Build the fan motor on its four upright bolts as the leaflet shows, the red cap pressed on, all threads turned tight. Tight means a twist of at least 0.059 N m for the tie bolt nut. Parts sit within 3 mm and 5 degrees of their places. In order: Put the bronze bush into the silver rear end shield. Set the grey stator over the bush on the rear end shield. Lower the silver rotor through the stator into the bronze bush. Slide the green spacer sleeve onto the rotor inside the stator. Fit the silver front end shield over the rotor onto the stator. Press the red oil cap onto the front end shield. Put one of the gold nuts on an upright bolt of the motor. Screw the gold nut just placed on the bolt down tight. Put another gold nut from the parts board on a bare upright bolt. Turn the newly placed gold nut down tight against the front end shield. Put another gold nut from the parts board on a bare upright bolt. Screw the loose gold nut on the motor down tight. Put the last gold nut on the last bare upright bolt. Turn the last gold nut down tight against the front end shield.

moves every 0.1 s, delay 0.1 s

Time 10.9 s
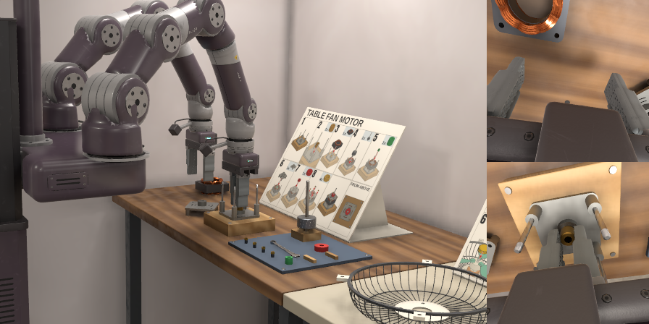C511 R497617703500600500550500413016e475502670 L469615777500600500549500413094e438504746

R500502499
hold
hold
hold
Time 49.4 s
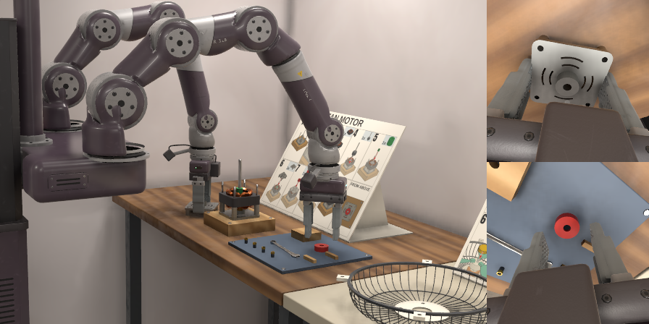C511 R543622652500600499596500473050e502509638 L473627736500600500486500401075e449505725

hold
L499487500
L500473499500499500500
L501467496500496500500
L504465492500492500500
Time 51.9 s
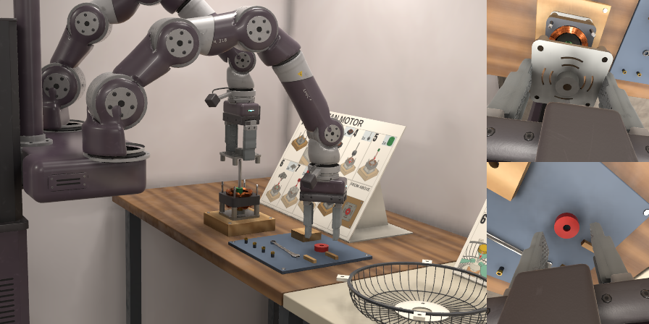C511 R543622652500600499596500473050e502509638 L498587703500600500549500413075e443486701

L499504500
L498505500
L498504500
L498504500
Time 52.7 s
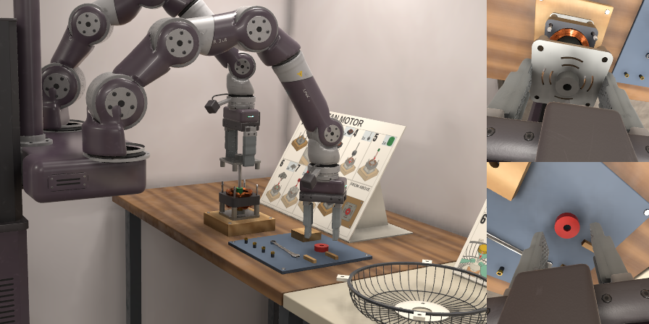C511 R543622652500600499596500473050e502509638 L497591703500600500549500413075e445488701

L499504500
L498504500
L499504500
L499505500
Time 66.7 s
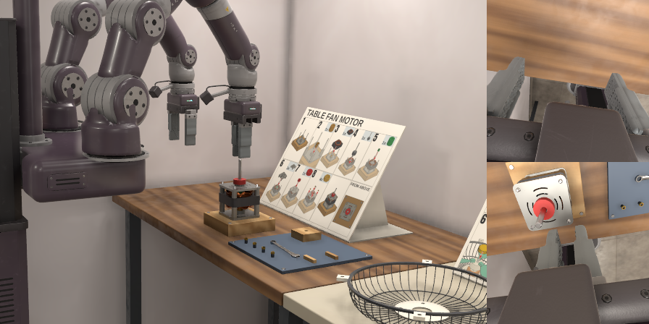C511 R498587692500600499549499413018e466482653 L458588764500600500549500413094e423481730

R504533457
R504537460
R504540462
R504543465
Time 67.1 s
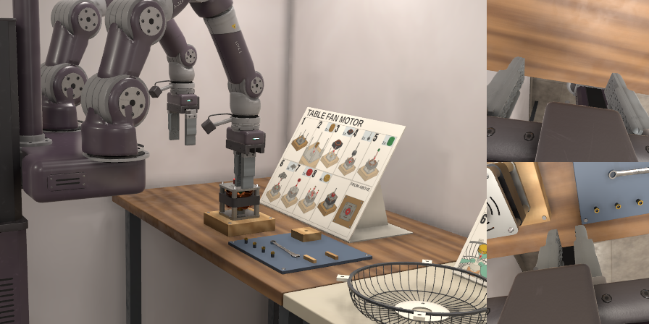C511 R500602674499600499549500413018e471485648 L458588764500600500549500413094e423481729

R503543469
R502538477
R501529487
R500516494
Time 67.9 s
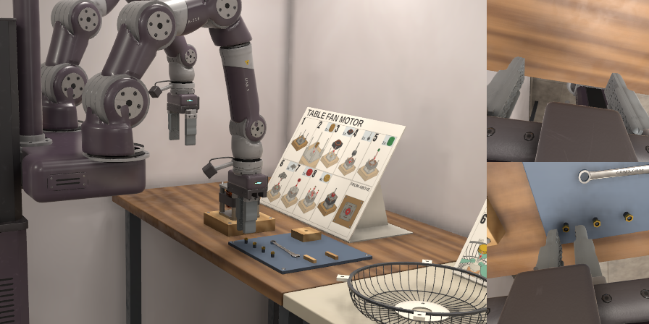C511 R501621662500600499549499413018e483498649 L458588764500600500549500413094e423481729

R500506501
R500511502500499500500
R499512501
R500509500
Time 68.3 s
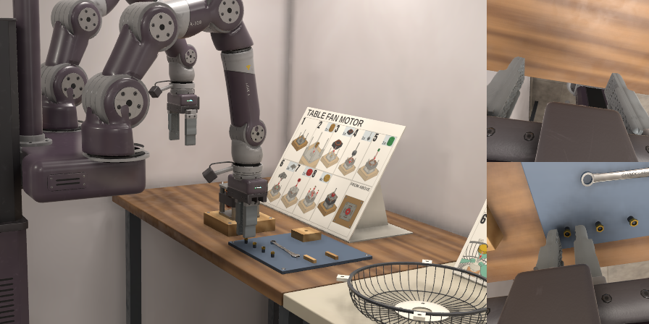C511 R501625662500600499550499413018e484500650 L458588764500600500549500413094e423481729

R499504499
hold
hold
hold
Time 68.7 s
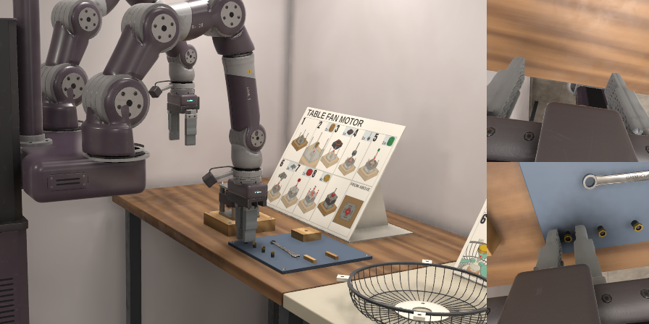C511 R501627662500600499550499413018e485502651 L458588764500600500549500413094e423481729

R500500499500500499482
hold
R499499500500500500500
hold
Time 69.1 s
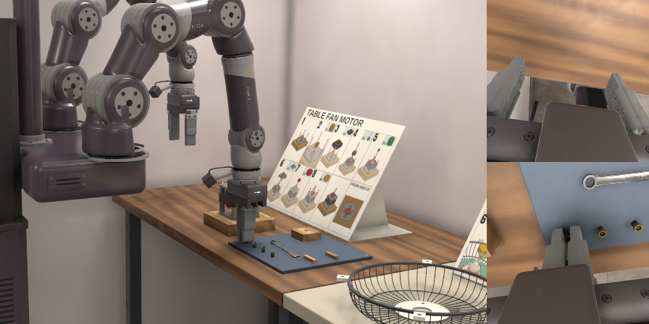C511 R501627662500600499550499413007e485502651 L458588764500600500549500413094e423481729

hold
hold
R500488499500491500500
R499476500500480500500
R498471503500465500500
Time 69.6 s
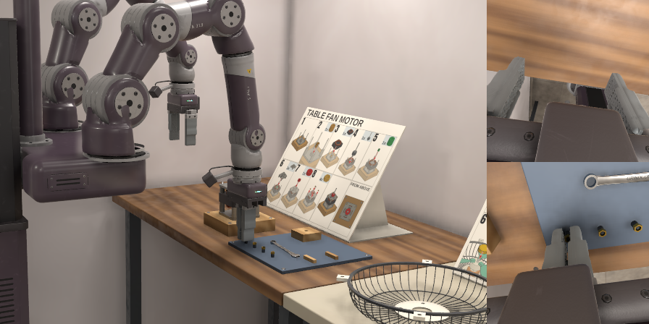C511 R501626662500600499552499414007e485501651 L458588764500600500549500413094e423481729

R498471506500451500500
R497472509500445500500
R497474513500444500500
R496477516499443500500
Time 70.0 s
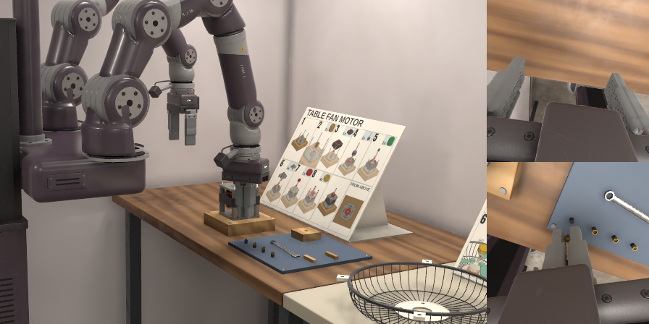C511 R501613665501600500594499467007e478491648 L458588764500600500549500413094e423481730

R494481518499444500500
R494484521500444500500
R493487523500444501500
R493489524500444501500
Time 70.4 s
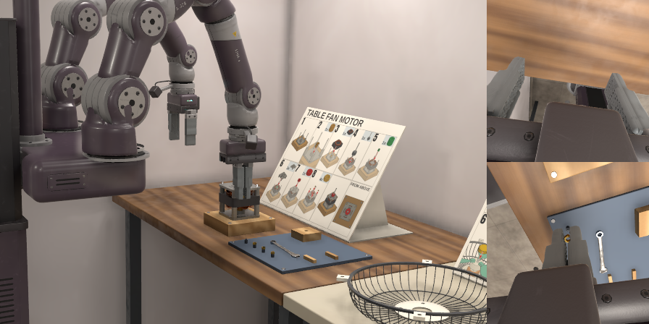C511 R499604673501600500587499549007e473486649 L458588764500600500549500413094e423481729

R493491523500445500500
R494492523500445500500
R494494523500444500500
R494497520500447500500
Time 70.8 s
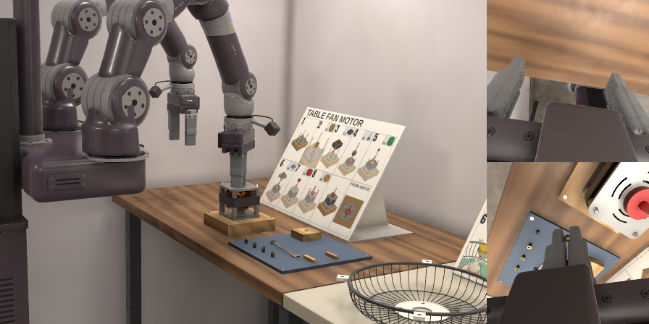C511 R496600684500600499522501598007e470486653 L458588764500600500549500413094e423481729

R495499516500452500500
R497500511500463500500
R498501506500473500500
R499503502501479500500
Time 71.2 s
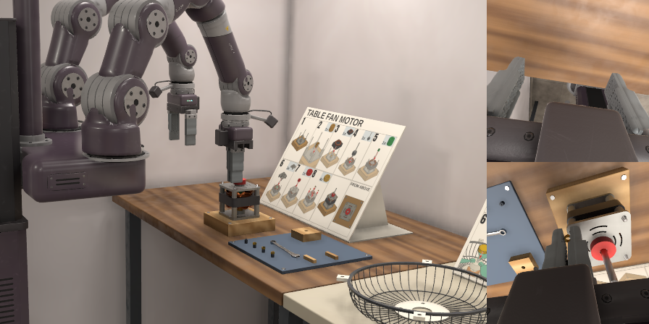C511 R494600692500600499454501589007e468488657 L458588764500600500549500413094e423481729

R499504500501484500500
R499503499500491500500
hold
hold
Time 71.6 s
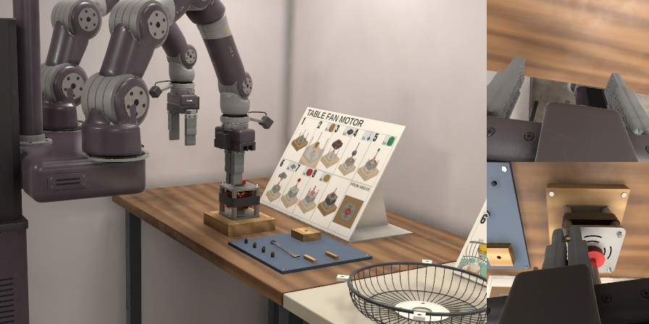C511 R494601692500600499434501575007e469489658 L458588764500600500549500413094e423481729

hold
R500500499
R501502500
R501503500
R500503499
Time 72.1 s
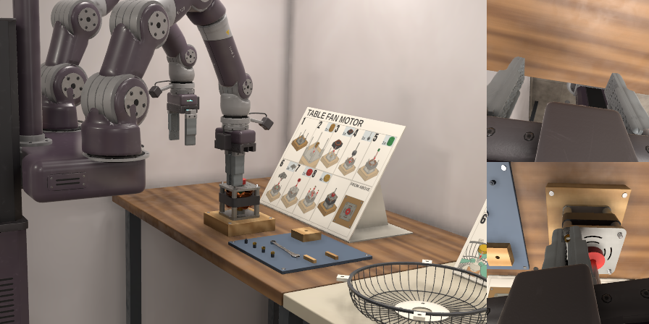C511 R494602693500600499434501575007e469489659 L458588764500600500549500413094e423481729

R499503498
R499503498
hold
R499500499
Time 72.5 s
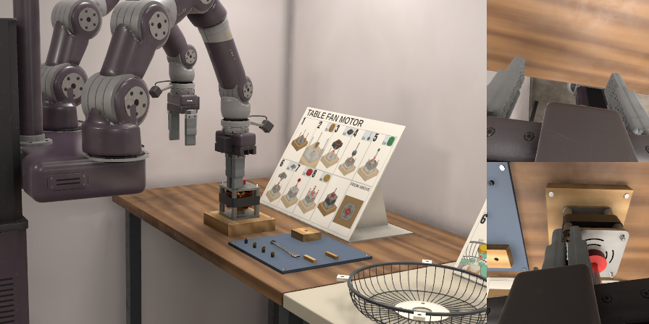C511 R495604693500600499434501575007e470490659 L458588764500600500549500413094e423481729

R499500499500500501500
hold
hold
R499500499500524500500
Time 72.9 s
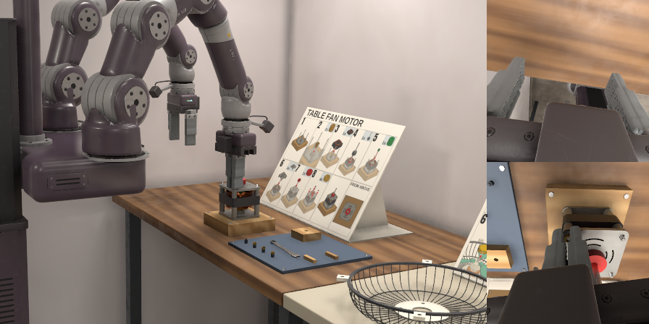C511 R495604693499600499433500575007e470490659 L458588764500600500549500413094e423481729

R499500499500547500500
R499500499501555500500
R499500499501556500500
R499500499500556500500
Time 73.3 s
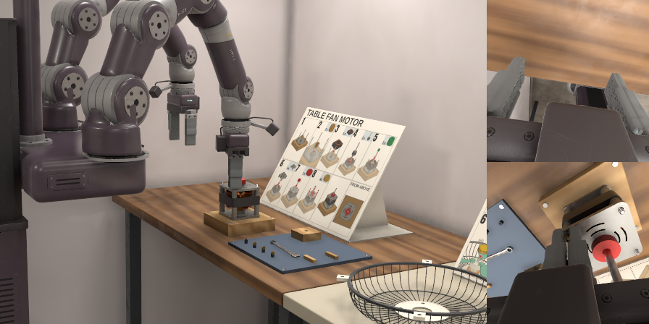C511 R495604693500600500492500600007e470490659 L458588764500600500549500413094e423481729

R499500499500557500500
R499500499500557500500
R499500500500556500500
R499500500500556500500
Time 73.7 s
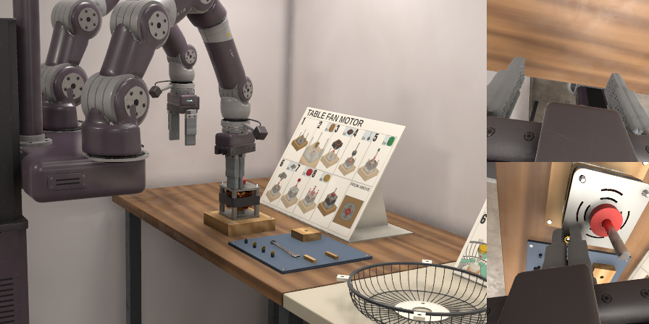C511 R495604692500600499569500572007e470490659 L458588764500600500549500413094e423481729

R499500500501556500500
R499500500501556500500
R499500500501557500500
R500500500501556500500
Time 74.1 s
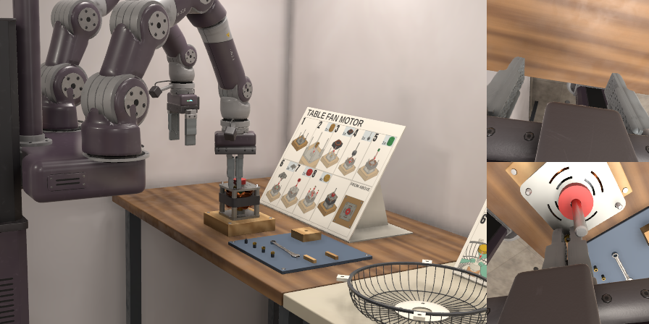C511 R495604692500600499600500497007e469490659 L458588764500600500549500413094e423481729

R500500500501555500500
R500500500501556500500
R500500500501556500500
R500500500501557500500
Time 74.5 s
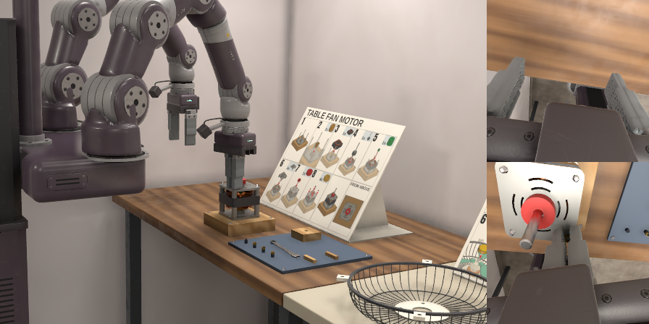C511 R494604692500600499565499424007e469491659 L458588764500600500549500413094e423481730

R500500500501557500500
R500500500501556500500
R500500499500556500500
R500500499500556500500
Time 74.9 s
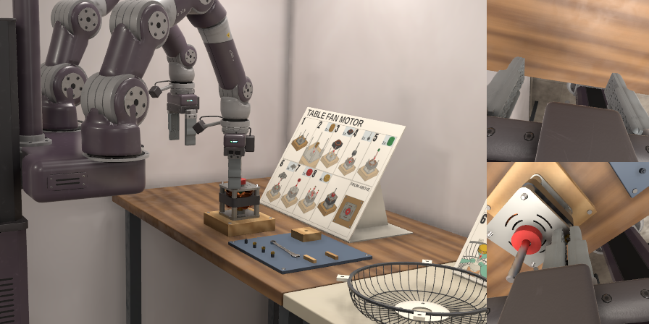C511 R494604693500600499486499401007e469491659 L458588764500600500549500413094e423481730

R500500499501556500500
R500500499501556499500
R500500499500555500500
R500500499500556500500
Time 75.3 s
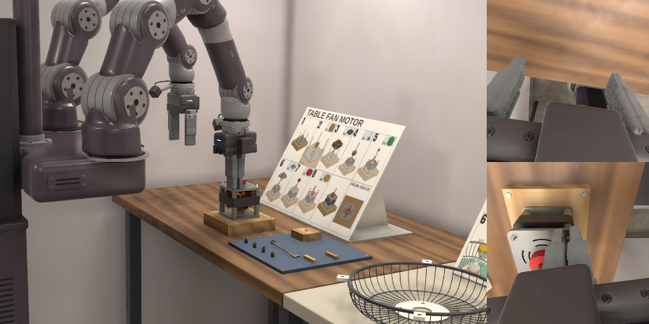C511 R494604693500600499417499444007e470491659 L458588764500600500549500413094e423481730

R500500499500556500500
R500500499500555500500
R500500499500553499500
R500500499500533499500
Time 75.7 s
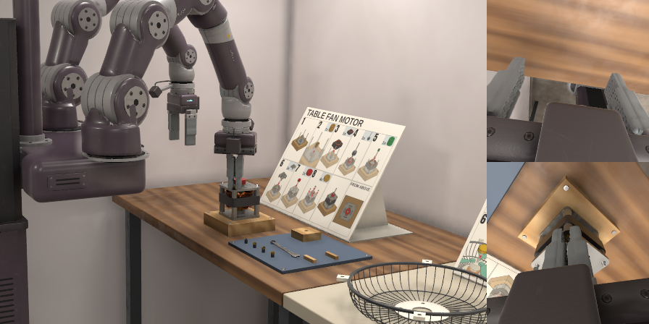C511 R495604693499600499401499514007e470491659 L458588764500600500549500413094e423481729

hold
hold
hold
R499500499500475500510
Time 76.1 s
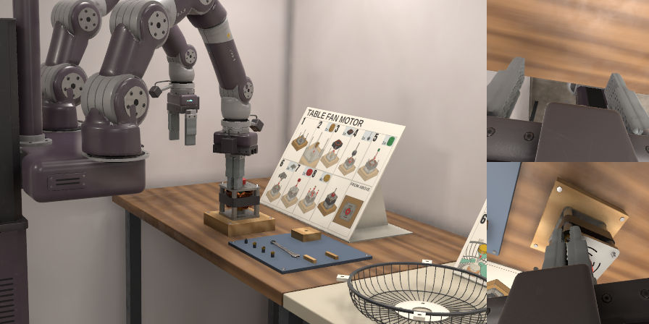C511 R495604693500600499409500542007e470491659 L458588764500600500549500413094e423481729

R499500499500450500506
R500500499500440500500
R500500499500440500500
R500500499500439500500
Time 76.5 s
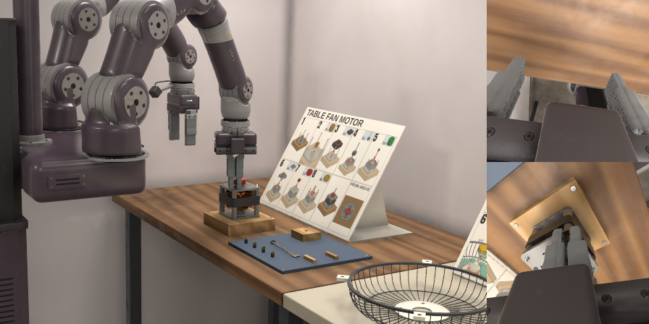C511 R494604693500600499403499475007e469491659 L458588764500600500549500413094e423481729

R500500499500439500500
R500499499500439500500
R499499499500440500500
R499499499500440500500
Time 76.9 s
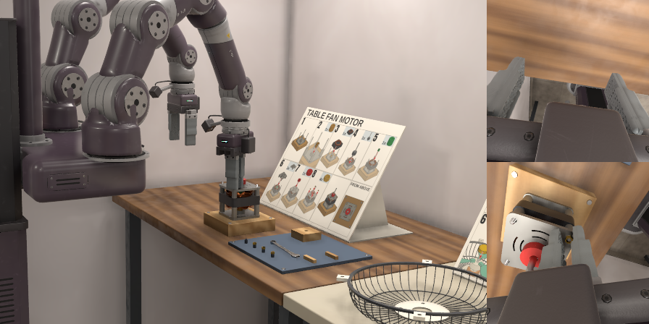C511 R495604693500600499461499408013e469491659 L458588764500600500549500413094e423481729

R500499499500441500500
R500499499499441500500
R500499499499440500500
R500499499500440500500
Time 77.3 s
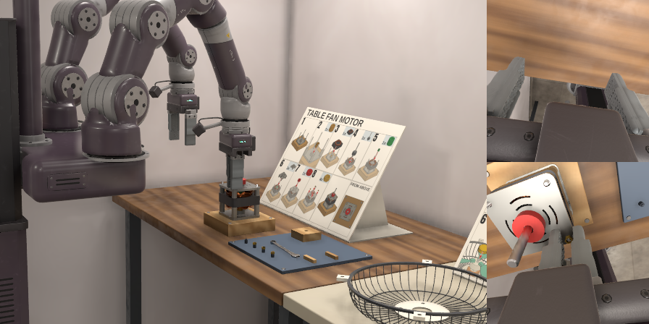C511 R495604693500600499537499407013e469491659 L458588764500600500549500413094e423481729

R499499499500440500500
R499499499500440500500
R500500499500440500500
R500500499500440500500
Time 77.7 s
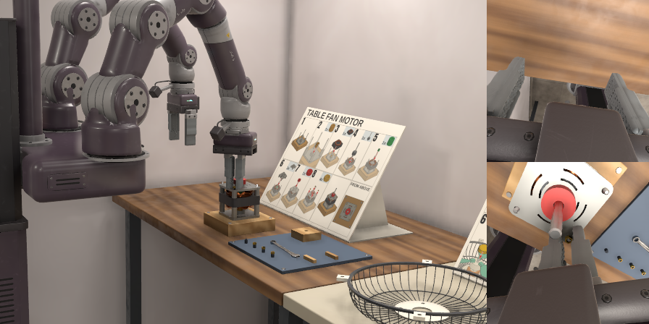C511 R495604693500600500598500482013e469491659 L458588764500600500549500413094e423481729

R499499499499440500500
R499499499500440500500
R500499499500441500500
R500499498500440500500e502498502 Le500501500
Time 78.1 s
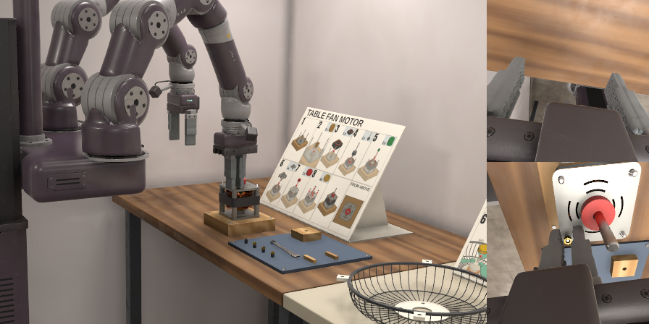C511 R495604693499600500575501566013e470491659 L458588764500600500549500413094e423481729

R499499499500440500500
R499500499500440500500
R499500498500449500487
R500499499501490500500
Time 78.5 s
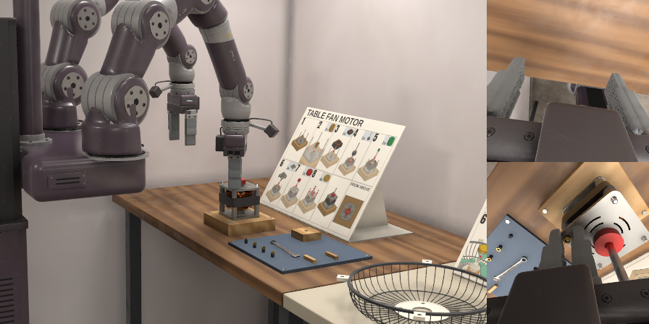C511 R494604693499600499496501600013e470490659 L458588764500600500549500413094e423482729

R500499499501535500500
R500499499500556500500
R500499499500559500500
R500499499500559499500
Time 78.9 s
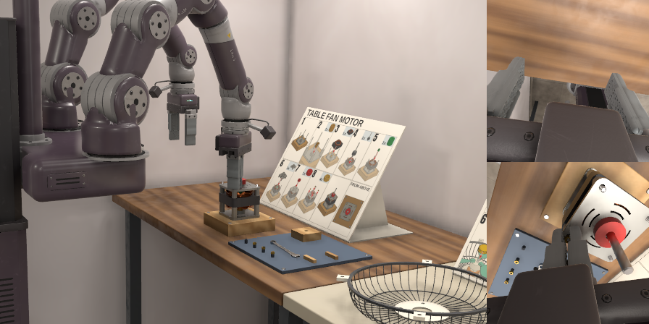C511 R495604693499600500533501594007e470490659 L458588764500600500549500413094e422482729

R500499499500560499500
R500499499500560500500
R500499499501559500500
R500499499501560500500
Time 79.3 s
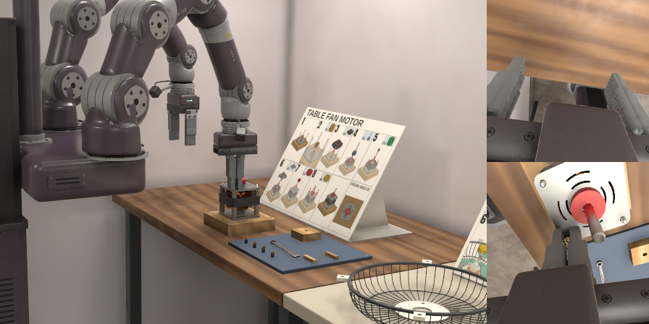C511 R495604693500600499598501522007e470490659 L458588764500600500549500413094e422482729

R500499499500560500500
R500499499500559500500
R500499499500559500500
R500499499500560500500
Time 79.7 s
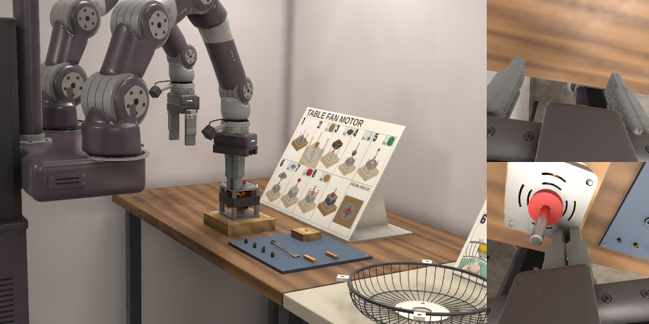C511 R494604693500600499578500437007e470491659 L458588764500600500549500413094e422482729

R500499499500559499500
R500499499501560499500
R500499499501560500500
R500499499500560500500
